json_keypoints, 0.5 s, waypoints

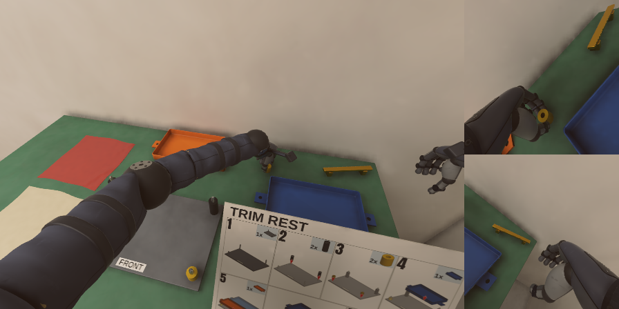R 505 -485 180, 0 0 -100, 99 -14 0, 48, tips 15 15 125, 21 79 125, 4 78 126, -12 79 122, -28 81 110. L 669 -97 24, 0 0 -100, -91 42 0, 19, tips 14 -31 124, 22 -66 126, 4 -63 126, -12 -58 122, -28 -60 110. Base. Head 3 45. Camera 131 4 617, 71 4 -71, 5 -100 0
{"right": {"points": [504.6, -485.1, 299.8, 470.6, -480.2, 179.8, 538.4, -489.9, 179.7], "thumb": [14.6, 14.9, 124.5], "index": [20.9, 78.6, 125.2], "middle": [3.7, 78.1, 125.6], "ring": [-12.4, 78.5, 121.8], "little": [-27.5, 81.0, 109.6]}, "left": {"points": [669.5, -97.0, 143.7, 651.8, -89.1, 23.7, 686.7, -105.5, 23.7], "thumb": [14.3, -31.2, 124.3], "index": [21.8, -66.3, 126.0], "middle": [3.9, -63.4, 125.6], "ring": [-12.5, -57.8, 122.1], "little": [-27.7, -60.2, 109.5]}, "base": [0.0, 0.0, 0.000], "head": [0.053, 0.785]}

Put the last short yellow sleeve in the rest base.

{"right": {"points": [504.8, -485.1, 299.7, 470.8, -480.2, 179.8, 538.5, -489.9, 179.7], "thumb": [14.6, 15.0, 124.6], "index": [20.7, 78.5, 126.0], "middle": [3.7, 78.2, 125.6], "little": [-27.4, 81.0, 109.6]}, "left": {"points": [649.3, -31.5, 175.4, 638.0, -29.2, 55.4, 660.8, -34.0, 55.4], "thumb": [17.4, -49.1, 118.3], "index": [20.4, -52.1, 121.9], "middle": [3.8, -58.2, 123.5], "ring": [-12.5, -57.8, 122.0], "little": [-27.6, -60.0, 109.5]}}
